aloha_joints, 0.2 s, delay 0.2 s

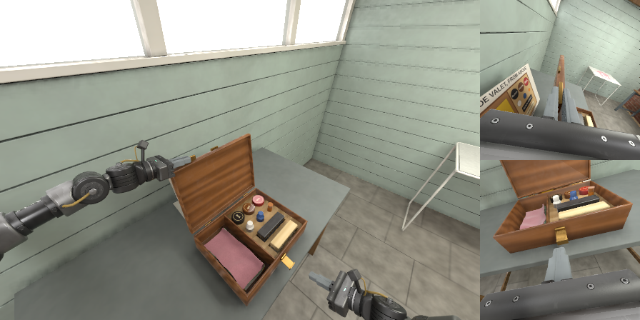R joints 43 59 -118 104 38 -1 51, 421 -259 106, 64 64 -42, 71 -70 0, 0. L joints 60 51 -66 98 -13 0 81, 690 201 422, 69 -71 -17, -69 -71 15, 8. Torso joints 901. Base. Head 0 35. Camera 139 1 813, 81 0 -58, 0 -100 0
[1.054, 0.895, -1.147, 1.707, -0.227, -0.006, 1.412, 0.07, 0.756, 1.037, -2.064, 1.821, 0.663, -0.019, 0.894, 0.00, 0.901, 0.000, 0.000, 0.000, 0.001, 0.618]

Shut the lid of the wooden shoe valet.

[1.038, 0.899, -1.162, 1.886, -0.197, -0.199, 1.293, 0.06, 0.755, 1.038, -2.064, 1.822, 0.664, -0.019, 0.892, 0.00, 0.901, 0.000, 0.000, 0.000, 0.001, 0.619]
